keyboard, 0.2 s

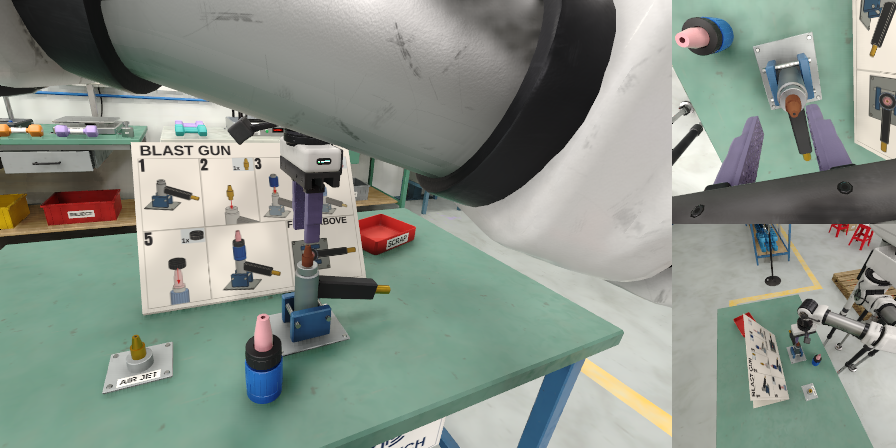R -32 185 443, 0 100 0, -41 0 91, 40. Base. Camera 373, 2 37 93, 100 -6 0

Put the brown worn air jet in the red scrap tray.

> d2 f26 w6
